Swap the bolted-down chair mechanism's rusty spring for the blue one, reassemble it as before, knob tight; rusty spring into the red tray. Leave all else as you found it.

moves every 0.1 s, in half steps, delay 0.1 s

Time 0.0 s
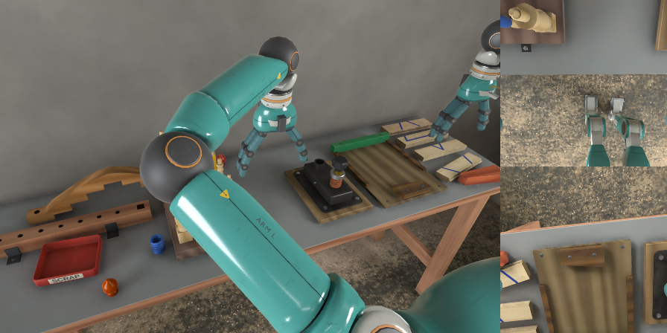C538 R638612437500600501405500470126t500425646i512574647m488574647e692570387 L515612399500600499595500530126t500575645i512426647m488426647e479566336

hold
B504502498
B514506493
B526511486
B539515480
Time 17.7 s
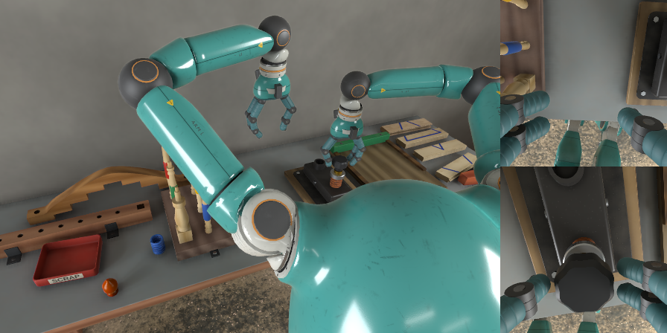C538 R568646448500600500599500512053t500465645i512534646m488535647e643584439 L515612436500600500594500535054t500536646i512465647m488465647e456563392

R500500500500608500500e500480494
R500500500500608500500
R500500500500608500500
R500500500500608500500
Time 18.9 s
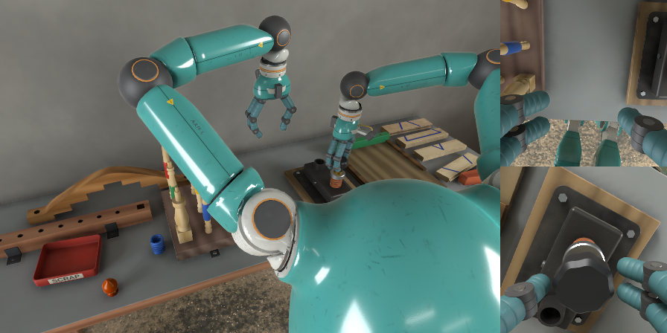C538 R568646448500600500423500436053t500465645i512534646m488535647e640571435 L515612436500600500594500535054t500536646i512465647m488465647e456562392

R500500500500590500500t500505500i500495500
R500500500500570500500t500505500m500495500
R500500500500538500500t500505500i500495500m500494500
R499500498500512500500t500499500i500496500m500494500
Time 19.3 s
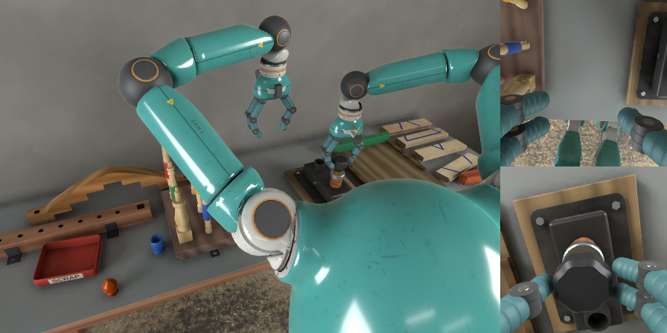C538 R569646449500600500402500483044t500469646i512530646m488529647e640569434 L515612436500600500594500535054t500536646i512465647m488465647e456562392

Rt500499500i500495501
Rt500510497i500494499m500494498
R500500500t500525492i500486496m500485495
Rt500536485i500478491m500477491
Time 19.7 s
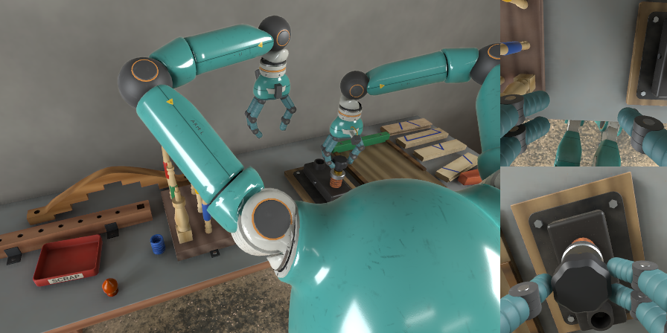C538 R568646448500600500401500484040t500469645i512526647m488526647e640569434 L515612436500600500594500535054t500536646i512465647m488465647e456562392

R500500500500486500500t500533487i500479492m500478492
R499500498500460500500i500478492m500477492e500502500
R499498498500430500500t500529489i500479493m500478493
R499498498500408500500i500480493m500479493
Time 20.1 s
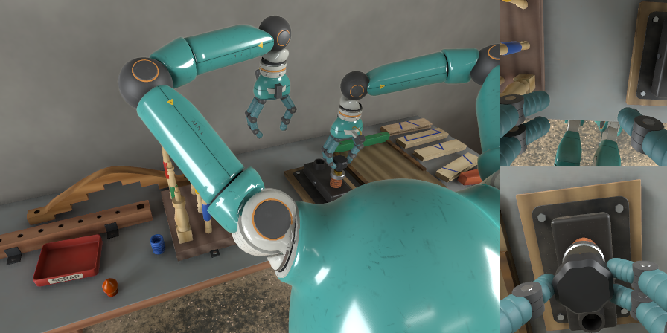C538 R569646449500600500410500456038t500471645i512526646m488526646e640570434 L515612436500600500594500535054t500536646i512465647m488465647e456563392

R501498497500396500500t500528490i500480494
R501498497500392500500i500481494m500480494
R501498497500390500500t500527490e505516507
R501498497500390500500
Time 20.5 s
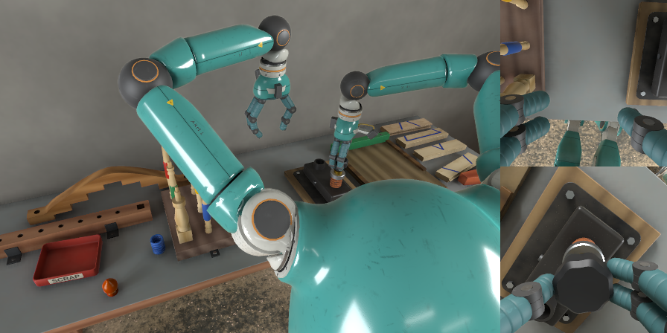C538 R569646448500600500469500405038t500471645i512526646m488526646e641575436 L515612436500600500594500535054t500536646i512465647m488465647e456562392

R504498498500390500500m500481494
R504498498498390501500
R504498498499392498500e504514505
R504498500500390500500
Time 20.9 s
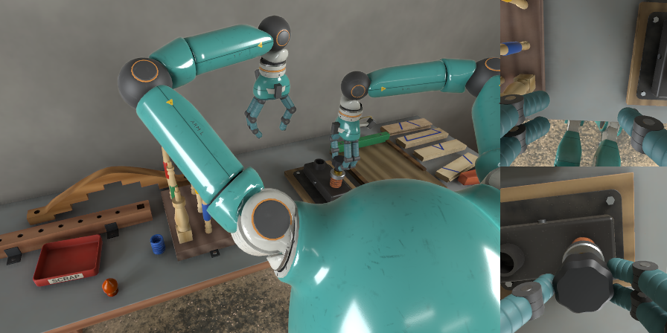C538 R569646448500600500540500408038t500471645i512526646m488526646e643578437 L515612436500600500594500535054t500536646i512465647m488465647e456562392

R504498500500390500500
R504498500500392500500e504516505
R505498502500392500500
R505498502500392500500e503512503
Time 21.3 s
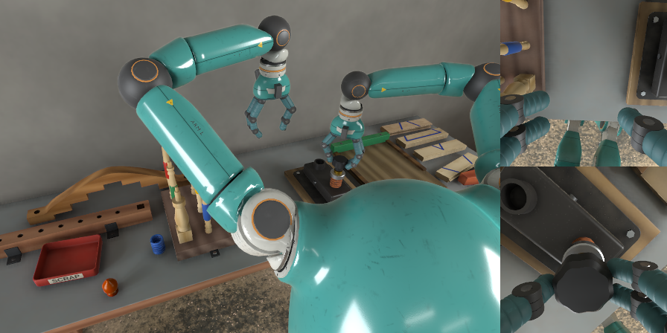C538 R569646448499600500597501477038t500471645i512526646m488526646e643583438 L515612436500600500594500535054t500536646i512465647m488465647e456562392

R505498502502392499500
R503498503502392499500
R504498505500392500500
R504498505500390500500e502514504
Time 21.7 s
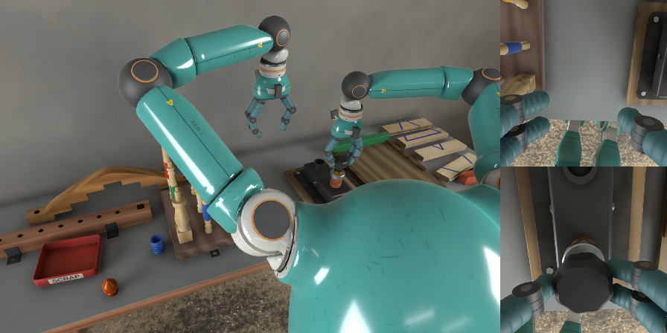C538 R569646448499600500583500556038t500471645i512526646m488526646e644587440 L515612436500600500594500535054t500536646i512465647m488465647e456562392

R502498506500392500500
R502498506500394500500
R502498504500392500500e499510503
R500498504500392500500
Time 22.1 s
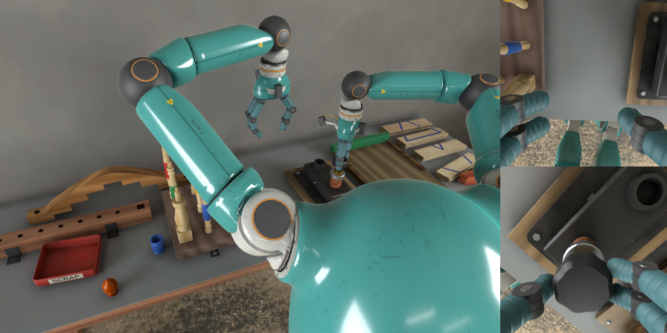C538 R569646448499600500526500597038t500471645i512526646m488526646e644589440 L515612436500600500594500535054t500536646i512465647m488465647e456562392

R500498504500390500500
R500498504500390500500
R499498503500392500500e499510503
R499498503500392500500
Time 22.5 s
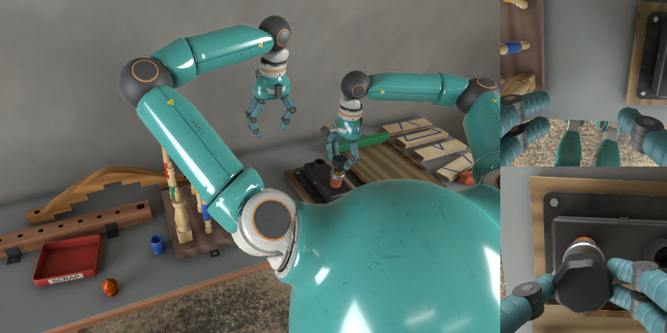C538 R569646448500600500446500584038t500471645i512526646m488526646e643592441 L515612436500600500594500535054t500536646i512465647m488465647e456562392

R499498503500402500500t500514497i500490498m500490498
R498498501498418501500t500499500i500499500m500499500e496504502
R498498501498444501500t500498500i500501500m500501500
R498500501500474500500t500498500i500503500m500503500
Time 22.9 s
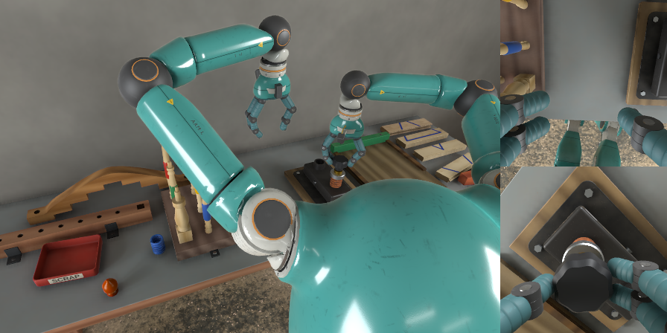C538 R568646449500600499406500533040t500469645i512527647m488526647e643594442 L515611436500600500594500535054t500536646i512465647m488465647e456562392

Rt500498500i500504500m500504500
Rt500496500i500507500m500507500
Rt500495500m500506500
Rt500497500
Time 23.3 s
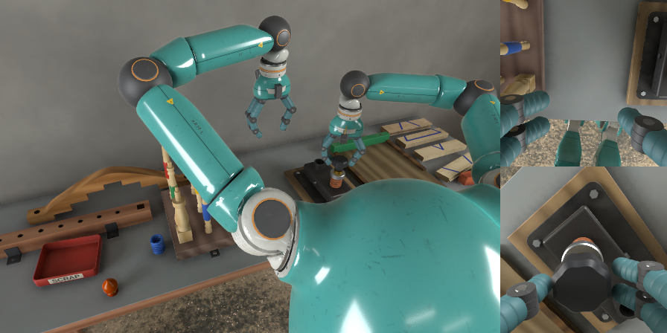C538 R568646449500600500404500527051t500465645i512532646m488532647e643594442 L515612436500600500594500535054t500536646i512465647m488465647e456562392

Rt500499500
R502500499500516500500t500501500
R502500499500542500500
R500500500500568500500
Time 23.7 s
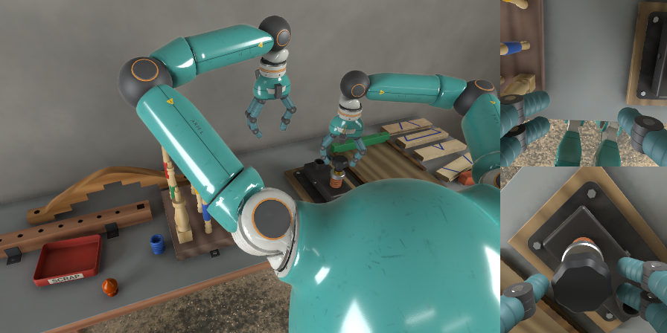C538 R568646449500600499409500541053t500464645i512534646m488534647e643594441 L515612436500600500594500535054t500536646i512465647m488465647e456562392

R500500500500592500500
R500500500500604500500e503484497
R502500499500608500500
R500498500502608499500
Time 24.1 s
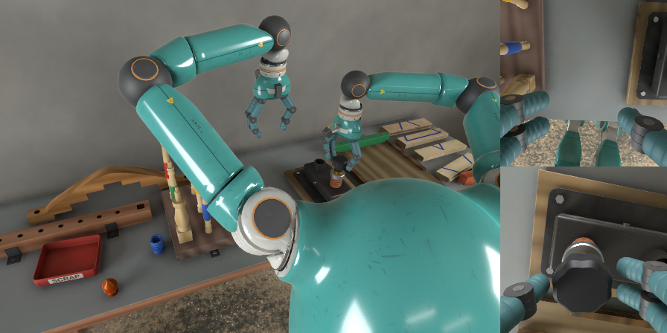C538 R568646449499600500462500592053t500464645i512534646m488534647e644591441 L515611436500600500594500535054t500536646i512465647m488465647e456561391

R500502500500606500500
R500500500500608500500e500484496
R500500500500610500500
R500498500500608500500
